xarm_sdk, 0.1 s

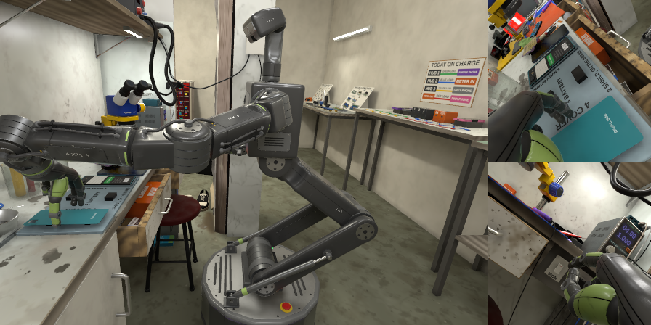R 283 -447 637, 71 5 -70, 70 6 71, 0, tips 33 78 95, 29 110 121, 6 40 64, -10 38 59, -22 38 54. L 532 395 756, 3 -1 -100, -6 100 -1, 80, tips 15 1 124, 24 -94 125, 7 -95 125, -10 -41 66, -21 -39 60. Base. Camera 168 978 1071, -7 -95 -30, -100 6 5
right.set_servo_cartesian([283.3, -447.0, 636.7, 134.8, 0.1, 94.4])
right.set_gripper_position(0)
right.move_thumb(33.0, 78.1, 94.7)
right.move_index(28.6, 109.9, 121.3)
right.move_middle(5.5, 40.1, 64.1)
right.move_ring(-10.0, 37.8, 58.5)
right.move_little(-22.1, 37.6, 54.3)
left.set_servo_cartesian([531.5, 395.3, 756.0, -179.5, 1.6, -176.5])
left.set_gripper_position(708)
left.move_thumb(15.3, 0.6, 124.2)
left.move_index(23.8, -94.2, 125.3)
left.move_middle(6.6, -94.6, 125.3)
left.move_ring(-9.6, -40.5, 65.9)
left.move_little(-21.2, -39.3, 59.5)
base.move(0.0, 0.0, 0.0)

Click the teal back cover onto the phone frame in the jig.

right.set_servo_cartesian([283.4, -446.9, 636.7, 134.7, 0.0, 94.4])
right.move_thumb(33.2, 77.6, 94.8)
right.move_index(29.1, 109.8, 121.6)
right.move_middle(5.5, 39.7, 64.6)
right.move_ring(-10.1, 37.8, 58.4)
right.move_little(-21.9, 37.5, 54.2)
left.set_servo_cartesian([531.1, 394.4, 746.4, -179.4, 1.6, -176.2])
left.set_gripper_position(712)
left.move_thumb(15.3, 1.2, 124.9)
left.move_index(23.8, -94.2, 125.2)
left.move_middle(6.7, -94.8, 125.4)
left.move_ring(-9.7, -40.6, 65.2)
left.move_little(-21.2, -39.8, 59.2)
